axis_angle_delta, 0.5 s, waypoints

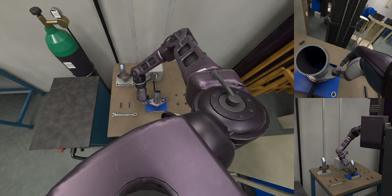R 319 -177 96, -22 -27 -94, -76 65 0, 6, tips 11 26 104, 13 52 105, 5 37 63, -8 34 55, -18 33 50. Base. Head -32 66. Camera 104 -31 734, 34 -22 -91, -53 -85 0

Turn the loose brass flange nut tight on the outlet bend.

position: 1.2 -1.3 -0.1; rotation: 0.14 -0.10 -0.99 0.7; gripper: 0.6; thumb: 0.1 0.1 0.0; index: 0.0 0.0 0.0; middle: -0.1 0.0 0.0; ring: 0.0 0.0 0.0; little: 0.0 0.0 0.0
base: 0.0 0.0 -0.1
head: 0.1 0.0
